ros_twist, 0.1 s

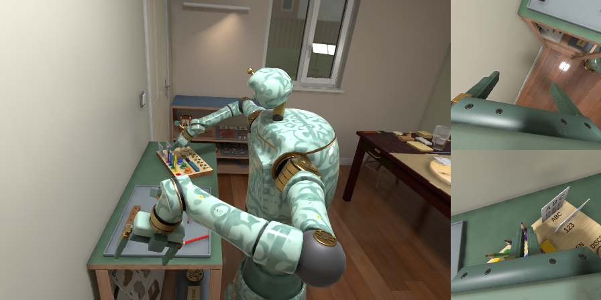R 497 -503 101, 70 -8 -71, -10 -99 2, 8. L 486 372 220, 42 -9 -90, -90 -16 -41, 105. Base. Camera 367 873 735, -11 -90 -41, -99 10 6

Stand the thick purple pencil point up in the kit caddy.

right_twist: {linear: {x: 0.004, y: 0.000, z: -0.025}, angular: {x: 0.00, y: 0.00, z: 0.00}}
right_gripper: {position: 0.008}
left_twist: {linear: {x: 0.000, y: 0.000, z: 0.000}, angular: {x: 0.00, y: 0.00, z: 0.00}}
left_gripper: {position: 0.105}
cmd_vel: {linear: {x: 0.000, y: 0.000}, angular: {z: 0.00}}
